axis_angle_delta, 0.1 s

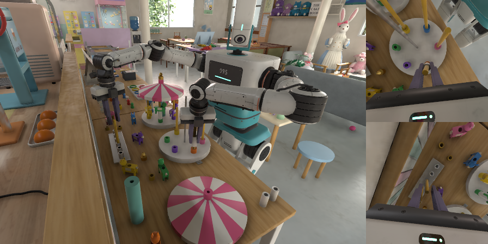R 627 -196 135, 0 0 -100, -97 -23 0, 30. L 381 88 93, -14 -22 -97, -85 52 0, 20. Base. Camera 826 596 549, -53 -70 -48, -81 59 2

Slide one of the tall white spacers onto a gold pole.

right position: 0.0 0.0 -0.2; rotation: -0.29 0.95 0.14 0.1
left position: 0.0 0.0 -1.3; rotation: -0.27 -0.83 0.49 0.1; gripper: 0.0
